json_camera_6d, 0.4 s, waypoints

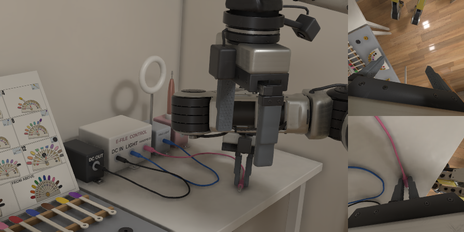R 168 161 1293, -9 99 13, 97 12 -22, 12. L 84 26 641, -5 95 31, 28 31 -91, 110. Base. Camera 555, 5 -95 -31
{"right": {"position": [0.168, 0.161, 1.293], "rotation": [0.231, -0.102, 0.968, 0.969, 0.118, -0.219], "gripper": 0.012}, "left": {"position": [0.084, 0.026, 0.641], "rotation": [0.959, -0.042, 0.281, 0.280, 0.308, -0.909], "gripper": 0.110}, "base": [0.000, 0.000, 0.000]}

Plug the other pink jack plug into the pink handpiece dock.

{"right": {"position": [0.203, 0.120, 1.296], "rotation": [-0.183, -0.126, 0.975, 0.983, -0.010, 0.183], "gripper": 0.000}, "left": {"position": [0.084, 0.026, 0.641], "rotation": [0.959, -0.042, 0.281, 0.280, 0.308, -0.909], "gripper": 0.110}, "base": [0.000, 0.000, 0.000]}
